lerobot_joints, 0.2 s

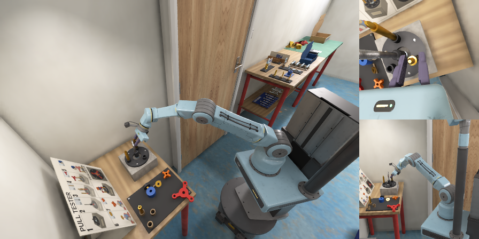R joints 18 60 -20 60 54 57 77, 778 -261 149, 64 23 -74, 34 -94 0, 25. Torso joints 474. Base. Camera 625 420 870, -14 -74 -66, -98 20 -2
{"j1.pos": 18.3, "j2.pos": 60.2, "j3.pos": -19.9, "j4.pos": 60.3, "j5.pos": 54.0, "j6.pos": 56.7, "j7.pos": 77.5, "grip.pos": 35, "t1.pos": 474.3, "forward.pos": 0.0, "left.pos": 0.0, "turn_left.pos": 0.0}

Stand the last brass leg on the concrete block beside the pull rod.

{"j1.pos": 18.8, "j2.pos": 58.3, "j3.pos": -19.9, "j4.pos": 62.5, "j5.pos": 53.7, "j6.pos": 57.1, "j7.pos": 76.5, "grip.pos": 35, "t1.pos": 474.4, "forward.pos": 0.0, "left.pos": 0.0, "turn_left.pos": 0.0}
